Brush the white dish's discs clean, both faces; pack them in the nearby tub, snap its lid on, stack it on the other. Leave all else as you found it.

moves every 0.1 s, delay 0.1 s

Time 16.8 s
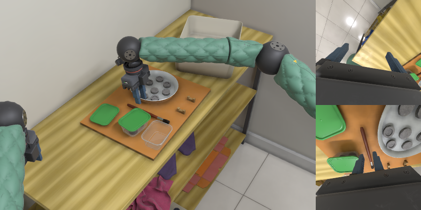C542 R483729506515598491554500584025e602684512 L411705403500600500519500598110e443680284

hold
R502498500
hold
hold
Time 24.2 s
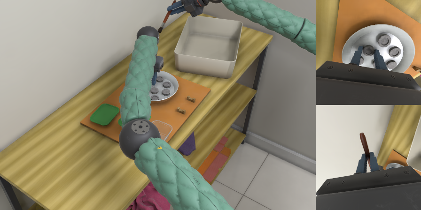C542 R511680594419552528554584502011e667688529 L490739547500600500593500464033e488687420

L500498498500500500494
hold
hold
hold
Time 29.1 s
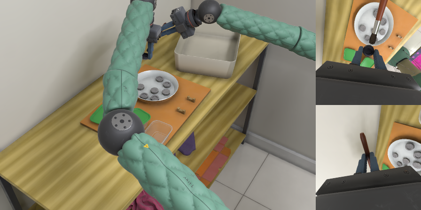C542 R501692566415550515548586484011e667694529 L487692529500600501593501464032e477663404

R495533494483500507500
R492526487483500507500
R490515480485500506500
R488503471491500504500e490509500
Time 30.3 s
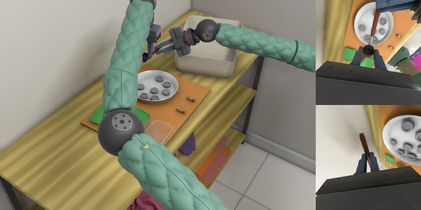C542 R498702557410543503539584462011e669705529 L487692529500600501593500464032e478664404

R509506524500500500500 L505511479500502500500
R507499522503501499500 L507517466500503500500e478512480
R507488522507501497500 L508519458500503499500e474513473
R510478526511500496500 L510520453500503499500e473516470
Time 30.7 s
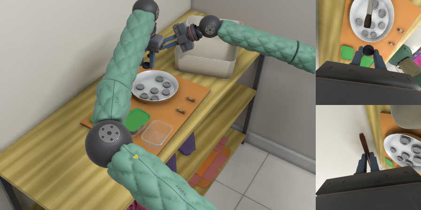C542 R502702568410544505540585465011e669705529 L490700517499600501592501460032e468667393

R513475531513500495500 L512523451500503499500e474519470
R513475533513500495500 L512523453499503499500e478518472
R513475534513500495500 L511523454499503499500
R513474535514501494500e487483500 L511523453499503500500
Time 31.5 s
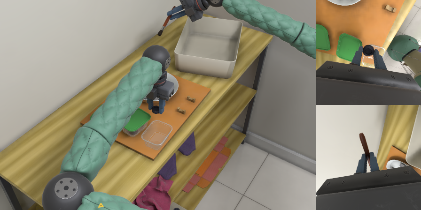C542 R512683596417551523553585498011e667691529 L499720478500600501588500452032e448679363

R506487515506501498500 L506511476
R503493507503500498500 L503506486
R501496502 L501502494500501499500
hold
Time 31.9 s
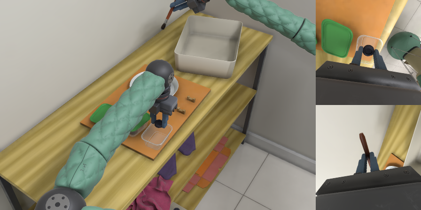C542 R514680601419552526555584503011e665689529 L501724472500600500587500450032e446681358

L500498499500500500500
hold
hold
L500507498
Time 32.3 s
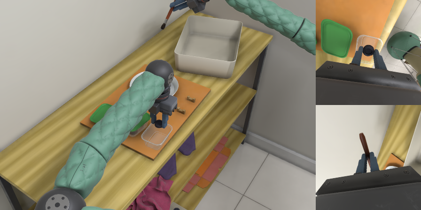C542 R514680601419552526555584503011e665689529 L500724472500600500587500450032e446681358

R500498498 L501517498e500510504
L501525498e500514505
L500525499e500515505
L500524499
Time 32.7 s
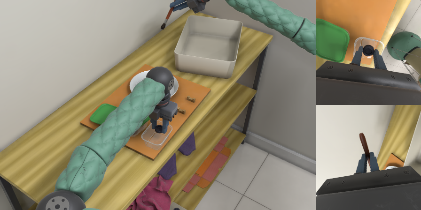C542 R514680601419552526555584503011e665689529 L501733471500600500587500450032e446685358

L500519499
L500511498
L500504498500500500510
L500500499500500500503
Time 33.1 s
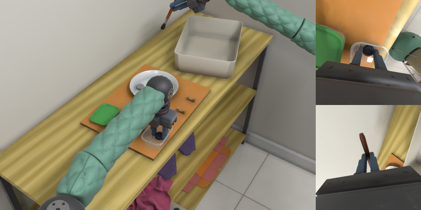C542 R514680601419552526555584503011e665689529 L501739471500600500587500450032e445688358

L500496499
L500487499
L500474499
L500461502e505484509
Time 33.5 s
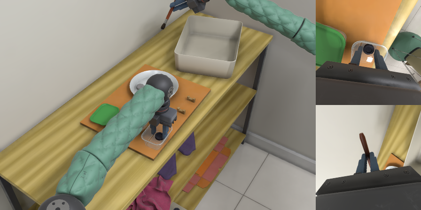C542 R514680601419552526555584503011e665689529 L501734472500600500587500450035e446686358

L500454509500499500506e508479515
L501466526500498500500
L501482543500497500500
L500497553500496500500
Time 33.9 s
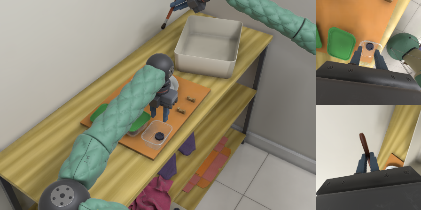C542 R514679601419552527555584503011e665689529 L501721482500600500588500453041e450679367

L500501555501496500500e524502551
L500502554501496500500e526503550
L500500554501496501500e529503550
L500501553501496501500e531505549
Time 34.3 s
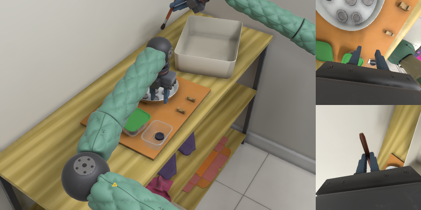C542 R514680601419552526555584503011e665689529 L501721506500600499591499458041e460678386

L500501554501497501500e535505551
L500502554501497500500e538507551
L500503554501496500500e542508550
L500503554501496501500e548508552
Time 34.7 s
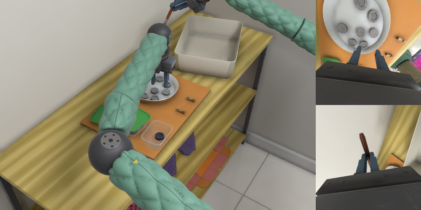C542 R514680601419552526555584503011e665689529 L501722530501600499593499463041e475679406

L500503553501496501500e554508553
L500508549501496501500
L500516541501497501500
L499522525
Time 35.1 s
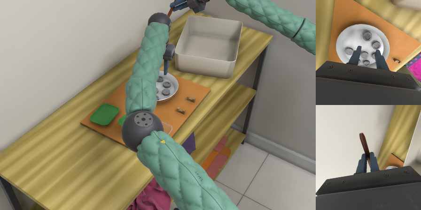C542 R514680601419552526555584503011e665689529 L501727551500600499595499468041e495681424

L499523510
L498515501
hold
hold
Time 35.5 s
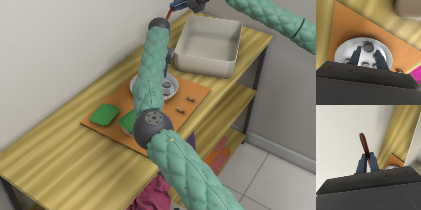C542 R514680601419552526555584503011e665689529 L501733554500600500595500468041e497685426

hold
L501509497
L500518496
L499515497500499499500
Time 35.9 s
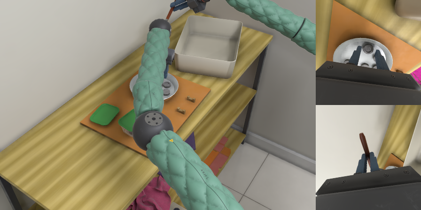C542 R514680601419552526555584503011e665689529 L501737554500600500595500468041e496687426

hold
L501498498
L501497498500500501494
L500498498
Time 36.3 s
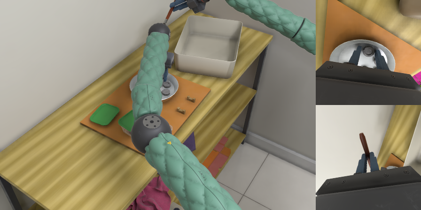C542 R514680601419552526555584503011e665689529 L501739554500600500595500469041e496688426

hold
L500499498501500500494
hold
L500498498500500499494
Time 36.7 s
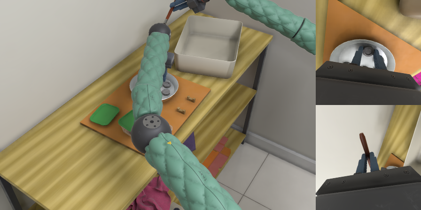C542 R514680601419552526555584503011e665689529 L501739554500600500595501469032e496688425

hold
L500498498500500500500
L501497498
L500488498e514498509
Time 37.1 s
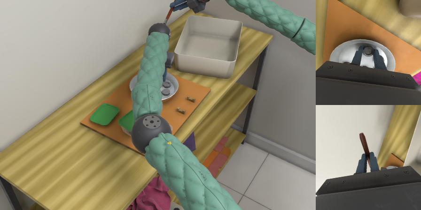C542 R514680601419552526555584503011e665689529 L501739554500600500595500469032e496688426

L499476497e514492508
L497462492e509486504
R500497496 L494455485500501500500e502484499
R497498489 L488452477e493483492
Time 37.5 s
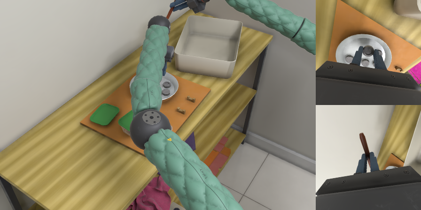C542 R514680601419552526555584503011e665689529 L500725551500600500595500468032e494680423

R493498481 L484455471500502500500e487484487
R488498470 L483457470500502499500e486486484
R485498461 L484457470500502499500e487486485
R484498456 L485458470500502500500e489485487
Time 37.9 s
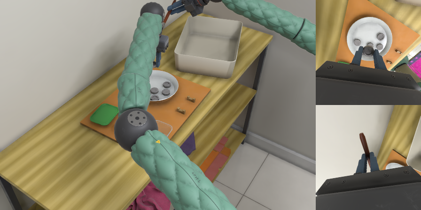C542 R509680590419552527555584503011e666688529 L493707539500600501594500466032e484671413

R485498455 L486460471499502500500e492487488
R485499456 L488467477e496491491
R485499459 L491477483500501500500
R487499468500500500500 L496488491
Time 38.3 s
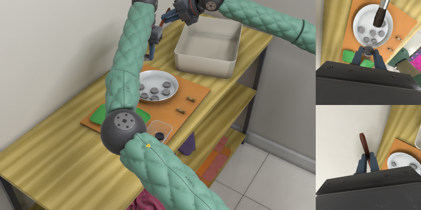C542 R503680572419552527555584503011e666687529 L488694530500600500593500464032e478665405

R491499478 L498496496
R496499487
hold
R500497498
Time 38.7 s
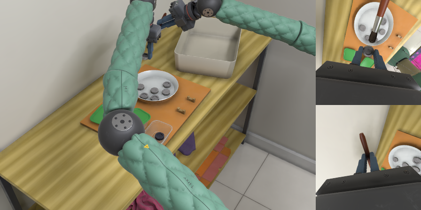C542 R501680566419552527555584503011e665687529 L487693529500600500593500464032e478664405

hold
R499498497
R494500489e490503500
R488503479499500501500e487502500
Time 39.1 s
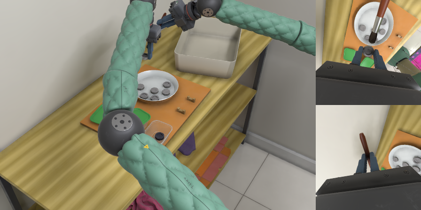C542 R500680565419552527555584503011e664686529 L487693529500600500593500464032e478664404

R485504470e484503500
R487505469e485505500
R498503490e495504500
R509501510e499507501
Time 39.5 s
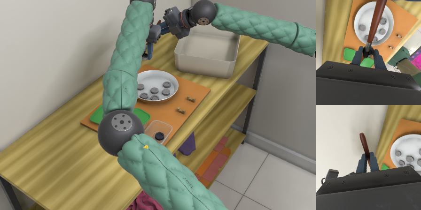C542 R495682555418551526554584501011e662686529 L487693529500600500593500464032e478664405

R508499503e500504500
R500499485e493502500
R501499491
R508499513500500499500
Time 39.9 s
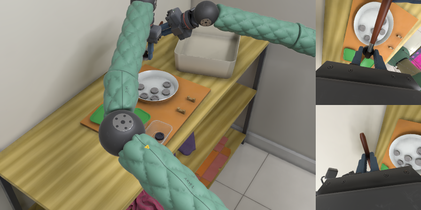C542 R497682555418551526553585501011e664686529 L487693529500600500593500464032e478664405

R512506527495499501500
R509512527489500504500
R505522519485500506500
R501529509484500507500e499529501 L500498498
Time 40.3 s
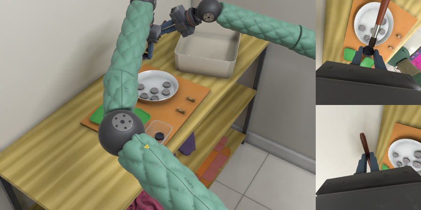C542 R501688565416551518550586489011e666693529 L487693529500600500593500464032e478664405

R497532501483500507500e499530500
R495531494483500507500
R492526486483500507500
R490516480486500506500
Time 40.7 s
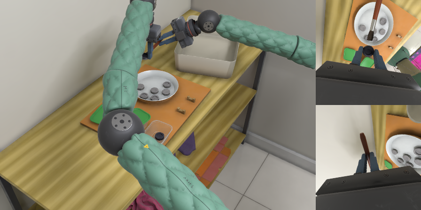C542 R499702564411545506540585467011e668704529 L487693529500600500593500464032e478664404

R488503471491500503500
R488494468
R498491489e493499500
R508494509e498503500
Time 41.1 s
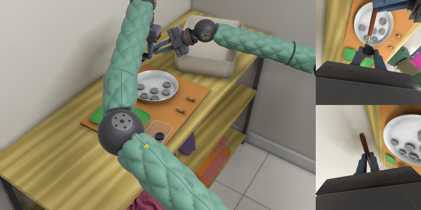C542 R495702555410543503539584461011e666705529 L487692529500600500593500464032e478664405

R507497503
R500498485
R501497491
R509497513 L500500496
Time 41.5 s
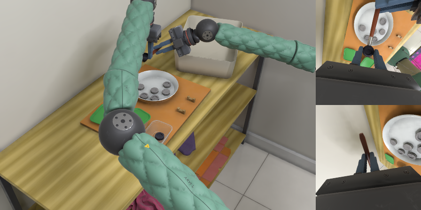C542 R497703555410543503539584461011e668705529 L487693529500600500593500464032e478664405

R511502524 L502505487
R508506523499500501500 L503511476500501500500
R505499517503500500500 L504517462500503500500
R505487514508500498500e493493500 L506519452500503499500e470515467
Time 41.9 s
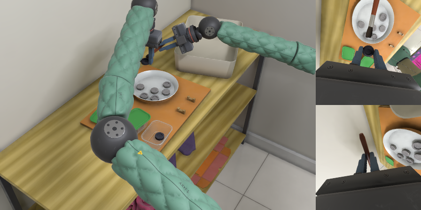C542 R500704565410543503538584462011e669708529 L488698520499600501592501462032e470667396

R506478513511501496500 L507520446500503499500e470515465
R507474516513501495500 L508521445499503499500e472517463
R508475519513500494500 L509523446499503500500
R507476520513500494500 L508523448499504500500
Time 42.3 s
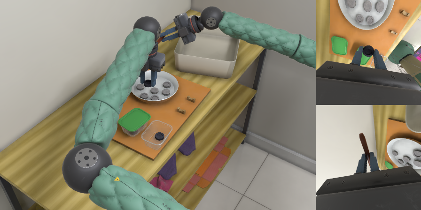C542 R503695572413547511544587477011e669699529 L492707498499600501591501458032e457672378

R507475520514500495500 L508523448499504499500
R506474517514500495500 L508522448500503499500e481517464
R507474517513501495500 L508522447500503499500e483515464
R506476515512501495500 L507520449500503499500e485516465
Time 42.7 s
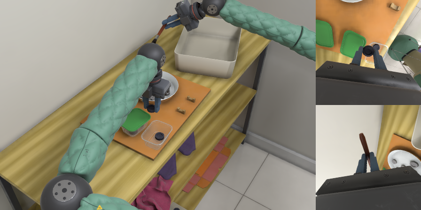C542 R506685580416551521551586494011e667692529 L495717477500600501588501453032e448678360

R505482512509500496500 L506517458499503500500e489514473
R503487508506500498500 L504513470499502500500e493511482
R502493504503500499500 L503506485
hold
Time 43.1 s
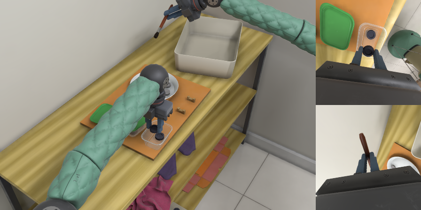C542 R508680584419552526554584502011e667688529 L497724464500600500587500451032e444682350

hold
hold
L500507498
L500517498
